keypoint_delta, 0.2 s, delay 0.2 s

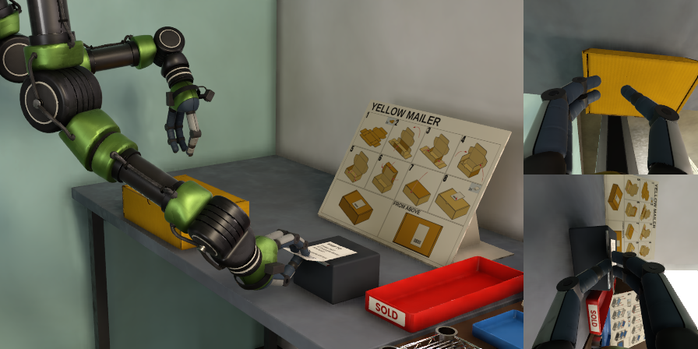R 65 514 1332, 61 17 77, 11 -98 14, 0, tips 0 -5 144, 12 7 146, -12 6 146. L -178 435 1819, 0 100 0, 58 0 -81, 28, tips 0 23 146, 12 -22 146, -12 -22 147. Base. Camera 1398, 0 27 96, 100 0 0

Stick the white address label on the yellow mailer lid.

R466439477500499501500499501t500518490i500484492m500483491 L499500500503499495498499503t500500500i500500500m500500500 B500500500
